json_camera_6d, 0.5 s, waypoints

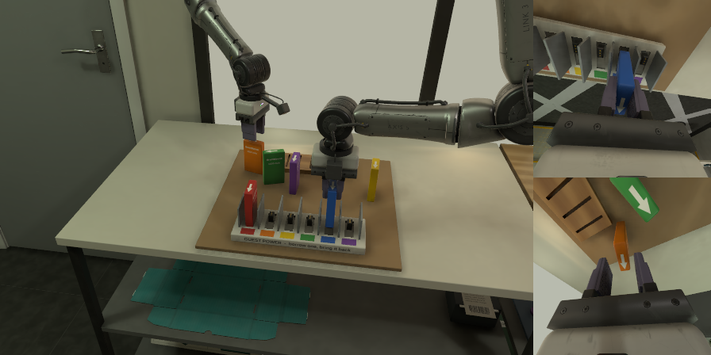R -35 -125 1223, 2 84 54, -45 49 -74, 37. L 145 28 985, 1 84 54, 98 9 -15, 19. Base. Camera 692, -1 -84 -54
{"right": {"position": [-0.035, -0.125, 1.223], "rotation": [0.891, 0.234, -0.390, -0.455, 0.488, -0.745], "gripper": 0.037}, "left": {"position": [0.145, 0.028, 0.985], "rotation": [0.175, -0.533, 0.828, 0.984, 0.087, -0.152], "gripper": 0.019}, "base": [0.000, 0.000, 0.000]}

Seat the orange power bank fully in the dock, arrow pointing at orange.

{"right": {"position": [-0.036, -0.114, 1.230], "rotation": [0.889, 0.236, -0.392, -0.457, 0.488, -0.744], "gripper": 0.037}, "left": {"position": [0.145, 0.030, 0.986], "rotation": [0.175, -0.533, 0.828, 0.984, 0.087, -0.152], "gripper": 0.000}, "base": [0.000, 0.000, 0.000]}
